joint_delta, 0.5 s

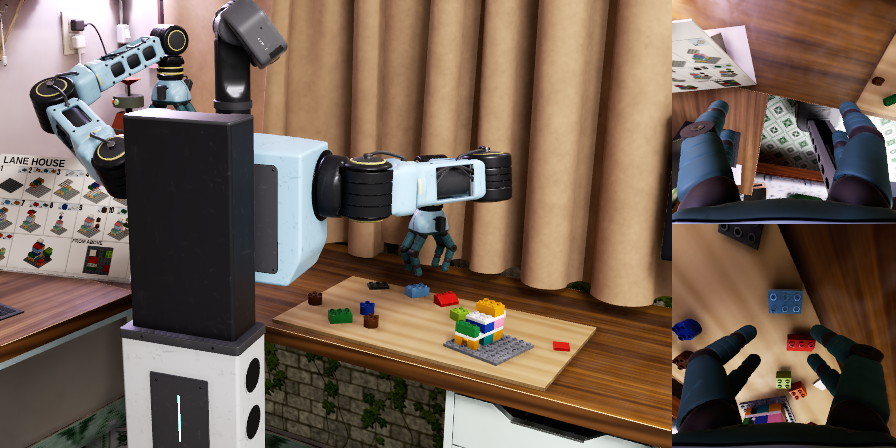R joints 89 42 -99 81 -89 81 -101, 544 -237 841, -2 -1 -100, 76 -65 -1, 55, tips 19 -36 131, 19 35 131, -19 35 131, -19 -36 131. L joints 126 63 -100 91 107 -112 120, 453 350 1105, 0 0 -100, 0 -100 0, 112, tips 19 66 131, 19 -66 131, -19 -66 131, -19 66 131. Torso joints 632. Base. Camera -1283 -651 1453, 91 32 -27, 33 -94 1

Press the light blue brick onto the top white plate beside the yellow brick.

R460455492444481455503501t500500499i500501500m500500500r500499500 L500501500500501500500500 B500500500
